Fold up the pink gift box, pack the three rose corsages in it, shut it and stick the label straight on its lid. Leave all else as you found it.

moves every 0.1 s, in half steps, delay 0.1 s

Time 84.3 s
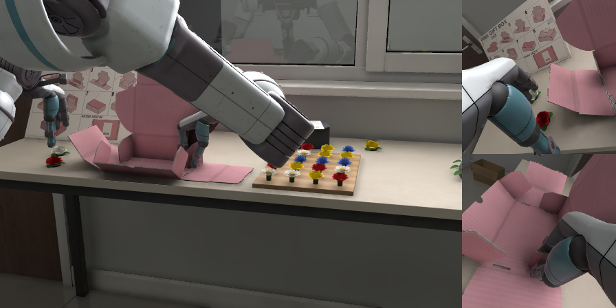C515 R470602610489598483411498546000t524548653i529566655m506565652e522556502 L378580604499598518503518402115t524511653i529374655m505376656e321599498

hold
Lm500496499
L502506507t500499500i500501500m500500499
R505548497 L500526508498498499500t500496501i500504501m500504500
R505550497 L497554512498496499500t500493501i500505501m500505500
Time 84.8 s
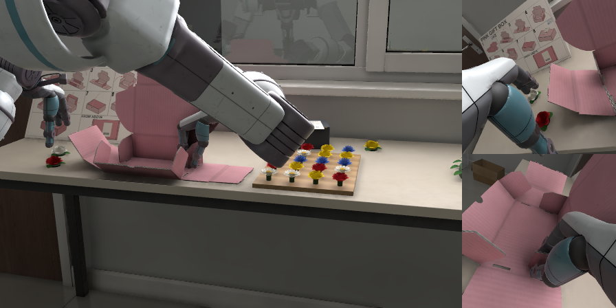C515 R470602610489598483411498546000t524548653i529566655m506565652e522556502 L378580604499598518503518402118t521513652i530371654m506370654e321599498

R505552497 L499576510498494499500t500493501i500506500m500506500
R505554497 L511582507500494500500m500505500
R505556497 L535562499502490501500t500496501i500502500m500501500e523514469
L565530488506488502500t500501500m500502500
L582506480512486503500t500501500
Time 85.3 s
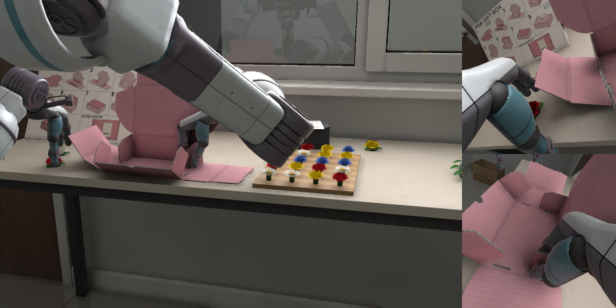C515 R470603610489598483411498546000t524548653i529566655m506565652e522556502 L379595604499598518508518402106t521505653i530379654m506378654e322602490

L587498478518488503500i500501500
L581496482524488504500e532508490
L578496488527488507500i500502500e509500506
L571494505521492506500e517498521
L566492524510498503500e527494540
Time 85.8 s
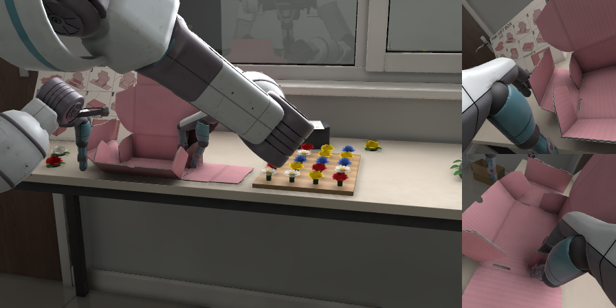C515 R470603610489598483411498546000t524548653i529566655m506565652e522556502 L398593599493594534519535408106t521505653i530378654m506379654e333605487

L561492541500504500500i501502501e515482574
L554490552492510500500t501499500e513478582
L554492554489512503500t502498500e528478574
L559492551491514510500e531474577
L559498536493512519500i502501500e517468583
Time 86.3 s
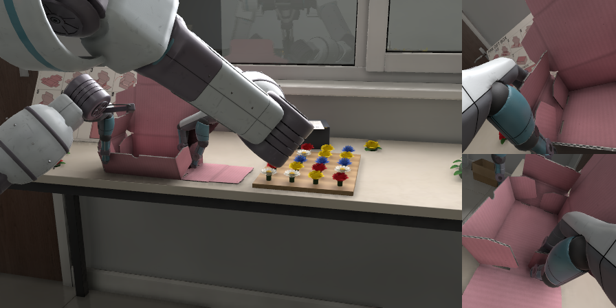C515 R470603610489598483411498546000t524548653i529566655m506565652e522556502 L412589607493593536515537408107t520507653i529380655m506379654e339601502

L551502520493506525500t503496501e517468575
L547506509493504527500t505495501e533476554
L549510503491504527500e545482539
L533516507489502524500t506494501e537486531
L508520515488502522500t507494502
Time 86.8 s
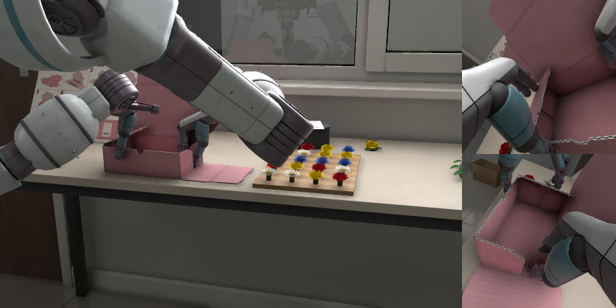C515 R470603610489598483411498546000t524548653i529566655m506565652e522556502 L424589609473591531502533406108t518508652i529378654m506379654e348594519

L495524519489502518500t507493502
L493526517490504516500t506493502
L500526515491504512500
L509526513489504510500
L510524511489512501500t501494501
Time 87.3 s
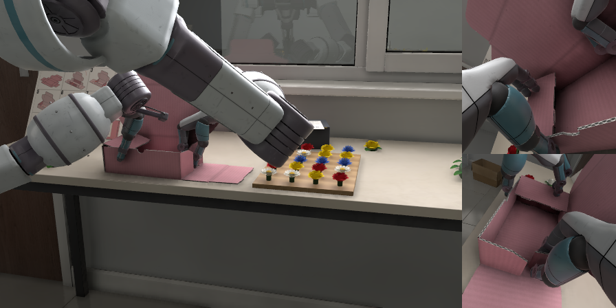C515 R470603610489598483411498546000t524548653i529566655m506565652e521556502 L423591611462589526495526404105t524505653i530380655m505378654e349592523

L505522512488524491500t501494502
L499522512483530485500i500499500m502502501e464510480
L496522515479532484500i499499500e465508482
L493524517477532486500m502503502
L489530518474532487500t498496501
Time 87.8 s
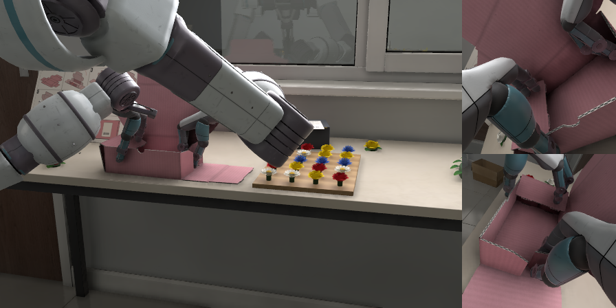C515 R470603610489598483411498546000t524548653i529566656m506565652e521556502 L425593611473593524478518404106t525505654i531379655m505377653e344593520

L485534519473528491500t496496500i500502500m501503501
L482540520474520497500t496493501i500504501m501504501
L480544520477512502500t496492501i500505501m501505502
R505556497 L481546518479504503500t497494501i500503501m501504503
L478548519t497496501i500499500
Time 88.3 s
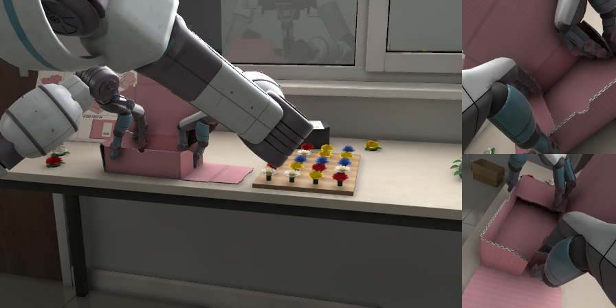C515 R470603610489598483411498546000t524549653i529566656m506565652e521556502 L423593612483597520458511410104t525505654i530384656m506378651e335591521

L476550520480496505500t497497500m500503503
Lt497497500
L480550520
Lt497498501
Li500499500m497502504
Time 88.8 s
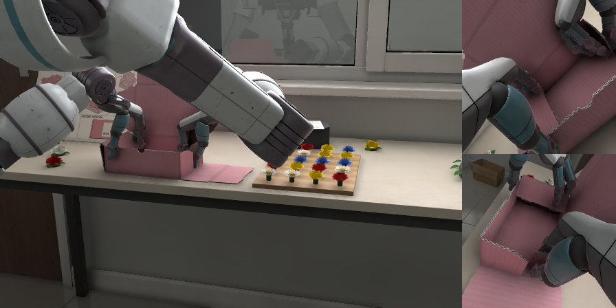C515 R470603610489598483411498546000t523549653i529566656m506565652e521556502 L422593612484597520456511411105t524506653i530382656m509378651e334591521

Lt497499500i500498499
L488542515482494504500t498496501i500500499m497503504
L495534511487494501500t498493501i500502500m497504504
L502526509492494498500
L509520506494494498500
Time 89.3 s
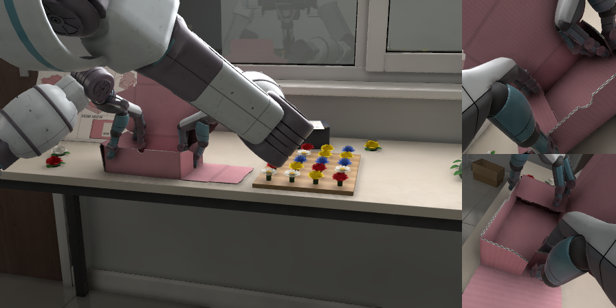C515 R470603610489598483411498546000t524549653i529566656m506565652e521556502 L422593612485597521456513411106t522507654i530382655m508378652e333592521

L511518507494494498500
L511518507494496500500
L508520508491498504500
L506524510486498505500
L501530513484498504500
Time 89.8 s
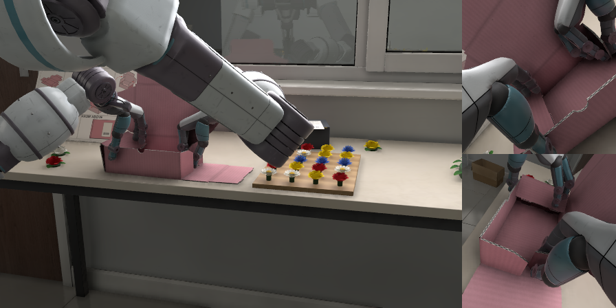C515 R470603610489598483411498546000t524549653i529566656m506565652e521556502 L424593612486597522457514411105t519507653i530383655m505379654e336592520

L496534514482498506500
L494534515
Lt502494501
Lt502495501i500499500
hold
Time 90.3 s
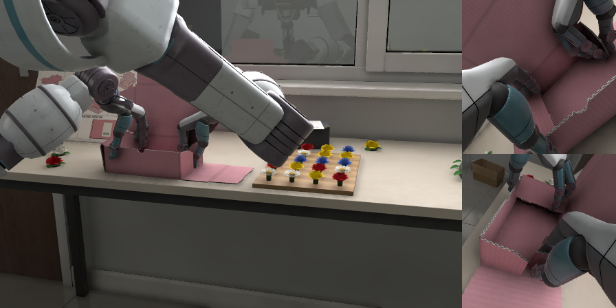C515 R470603610489598483411498546000t524549653i529566656m506565652e521556502 L424594612485597519456511411106t520507653i530383655m506378653e336592521

Lt501496501i500498500m499503502
L496524507494496500500t501497501m499502502
L498514501503496495500
L498504499508496492500t501496501
L500494500512496493500t501493501i500503500m500505501
L504490501512498493500t501489501i500505500m500506500
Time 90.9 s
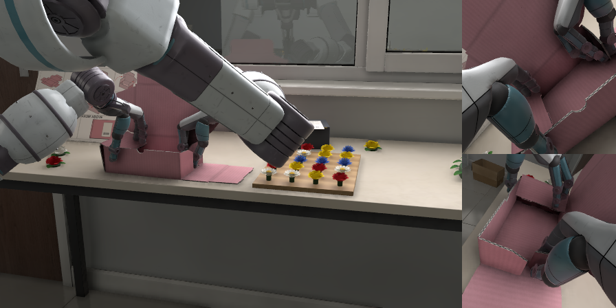C515 R470603610489598483411498546000t524549653i529566656m506565652e522556502 L424592611489596527458520411105t521506653i530382655m506379654e333594517

L509492498512500493500e487506486
L512496501507500496500t501492501e494502492
L514502502t501496501e504502499
L514510508495498503500t501498501i500498500m500500501e515498506
L510518509488500505500t501499500
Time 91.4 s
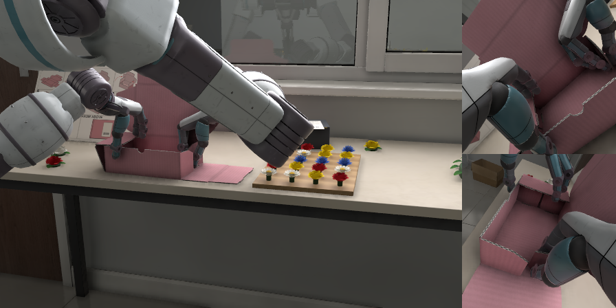C515 R470603610489598483411498546000t524549653i529566656m506565652e522556502 L426590610491594532459526413097t520503654i530385655m506384654e333595515

L505522514484500506500i500497499m500499500
L500526516484500506500t502499500
L498526516484500506500
L494532515483500508500
L491536516483500508500t500498500
